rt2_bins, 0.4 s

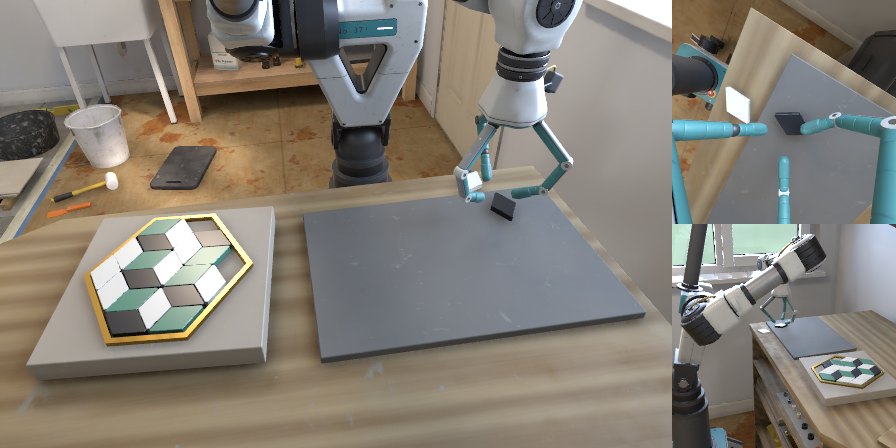R 436 163 22, 0 -1 -100, 100 5 0, 49, tips 0 -31 168, 26 15 168, -27 15 168. Base. Camera 994 -83 458, -77 1 -63, 5 100 -5

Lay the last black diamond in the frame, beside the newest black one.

0 126 134 125 128 128 128 183 128 128 128 128 128 128 128 128 128 128 128 128
